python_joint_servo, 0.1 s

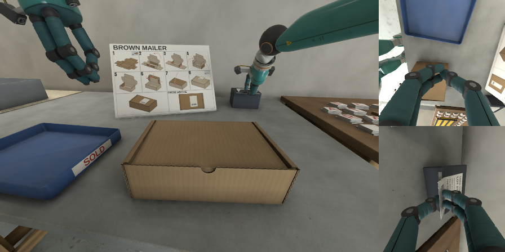R joints 91 41 -75 49 -126 47 -127, 802 -255 91, 69 -12 -71, 70 -12 70, 0, tips 0 -7 145, 12 8 147, -12 8 146. L joints 104 75 -79 103 -68 76 47, 487 195 187, -1 -25 -97, 100 -4 -1, 0, tips 0 5 144, 12 -3 146, -12 -4 146. Torso joints 447. Base. Head 0 26. Camera 197 0 218, 90 0 -44, 0 -100 0
right.servo_j([1.594, 0.720, -1.305, 0.853, -2.199, 0.820, -2.223])
right.gripper.move(0.000)
right.move_thumb(0.000, -0.007, 0.145)
right.move_index(0.012, 0.008, 0.147)
right.move_middle(-0.012, 0.008, 0.146)
left.servo_j([1.817, 1.302, -1.376, 1.789, -1.195, 1.332, 0.821])
left.gripper.move(0.000)
left.move_thumb(0.000, 0.005, 0.144)
left.move_index(0.012, -0.003, 0.146)
left.move_middle(-0.012, -0.004, 0.146)
torso.move(0.447)
base.move(0.000, 0.000, 0.000)
head.move(0.001, 0.459)

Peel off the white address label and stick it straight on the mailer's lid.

right.servo_j([1.594, 0.723, -1.306, 0.860, -2.200, 0.823, -2.220])
right.move_thumb(0.000, 0.000, 0.141)
right.move_index(0.012, 0.001, 0.144)
right.move_middle(-0.012, 0.002, 0.144)
left.servo_j([1.818, 1.303, -1.376, 1.791, -1.196, 1.332, 0.822])
left.move_thumb(0.000, 0.003, 0.143)
left.move_index(0.012, -0.002, 0.146)
left.move_middle(-0.012, -0.005, 0.146)
head.move(-0.001, 0.459)
